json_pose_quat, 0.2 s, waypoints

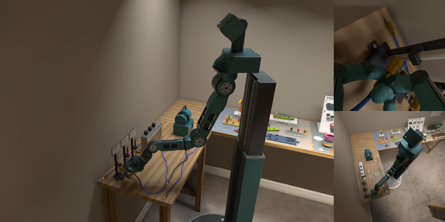R 619 17 901, 71 -33 -62, -8 -92 39, 13, tips 0 -14 136, -14 -8 113, -13 7 137. Base. Camera 419 1357 1930, -3 -90 -43, -100 3 1
{"arm": {"position": [0.619, 0.017, 0.901], "rotation": [0.200, 0.900, 0.039, 0.385], "gripper": 0.013, "thumb": [0.000, -0.014, 0.136], "index": [-0.014, -0.008, 0.113], "middle": [-0.013, 0.007, 0.137]}, "base": [0.000, 0.000, 0.000]}

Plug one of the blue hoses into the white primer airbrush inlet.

{"arm": {"position": [0.624, 0.015, 0.903], "rotation": [0.209, 0.891, 0.037, 0.401], "gripper": 0.010, "thumb": [0.000, 0.008, 0.115], "index": [-0.013, -0.007, 0.123], "middle": [0.016, -0.009, 0.104]}, "base": [0.000, 0.000, -0.001]}
